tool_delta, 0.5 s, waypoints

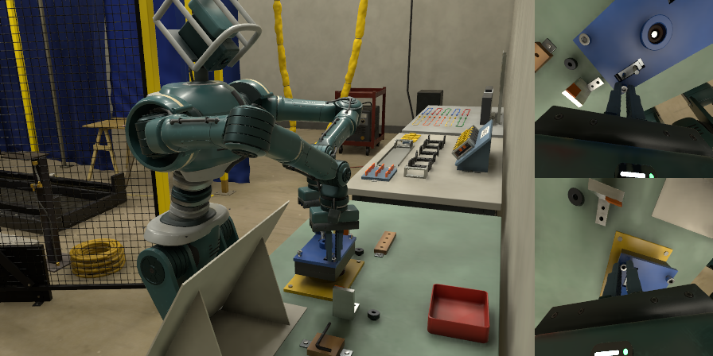R 146 509 1090, 0 100 0, -100 0 -9, 10. L 131 509 1266, 0 100 0, -95 0 -31, 10. Base. Camera 1434, -1 27 96, 100 3 0

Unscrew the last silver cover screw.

R500500500500500365490 L501499500500500365490 B500500500
